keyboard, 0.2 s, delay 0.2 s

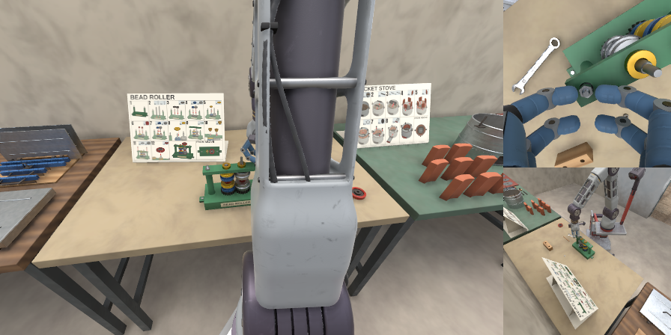R 32 387 552, 0 100 0, -94 0 34, 17, tips 18 -16 131, 18 16 131, -18 16 130, -18 -16 130. Head -56 37. Camera 530, 0 60 80, 100 0 0

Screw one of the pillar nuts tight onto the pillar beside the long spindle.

> x1 thumb 0 2 0 index 0 -1 0
